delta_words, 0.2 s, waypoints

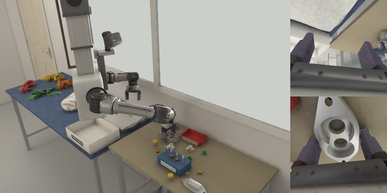R 105 1131 1656, 0 100 0, -72 0 -69, 86. L -154 983 1947, -5 94 -34, 92 -9 -39, 94. Base. Camera 1173, -3 45 89, 100 6 0

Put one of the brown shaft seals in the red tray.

R up 23 near 4 L up 1 B500500500
